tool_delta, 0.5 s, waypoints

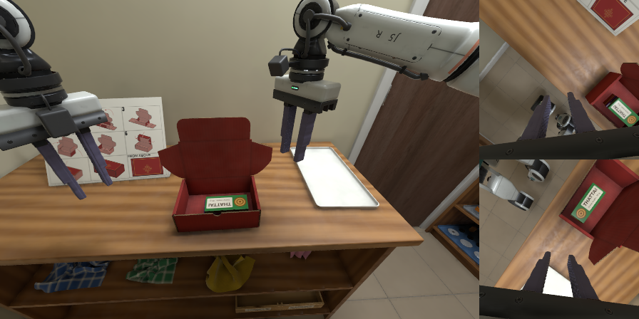R 129 234 370, 1 100 -3, -51 3 86, 36. L -293 244 261, 0 100 -2, 58 1 81, 36. Base. Camera 451, 0 57 82, 100 0 0

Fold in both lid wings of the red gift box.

R484586502499500552500 L521606490499500452500 B501500500
